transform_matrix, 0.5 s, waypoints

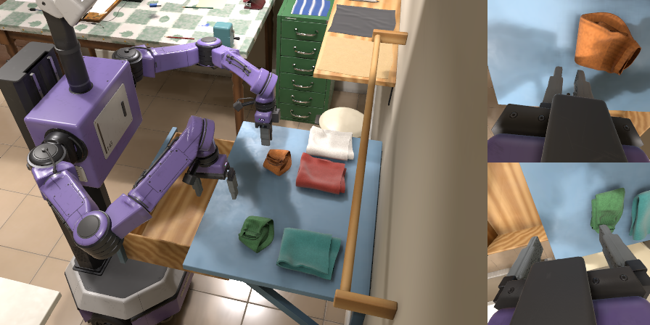R 492 -152 912, 14 0 -99, 99 -2 14, 94. L 563 179 834, 7 -10 -99, -2 -99 10, 22. Base. Camera 808 -971 1865, -20 69 -70, 97 25 -3
right matrix: 0.017 0.990 0.142 0.492 1.000 -0.017 -0.002 -0.152 0.000 0.142 -0.990 0.912; gripper: 0.094
left matrix: 0.998 -0.015 0.068 0.563 -0.008 -0.995 -0.100 0.179 0.069 0.100 -0.993 0.834; gripper: 0.022
base: 0.000 0.000 0.000

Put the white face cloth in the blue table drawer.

right matrix: 0.017 0.990 0.141 0.493 1.000 -0.017 -0.002 -0.152 0.000 0.141 -0.990 0.911
left matrix: 0.936 -0.348 0.055 0.586 -0.347 -0.938 -0.016 0.207 0.057 -0.004 -0.998 0.873; gripper: 0.030
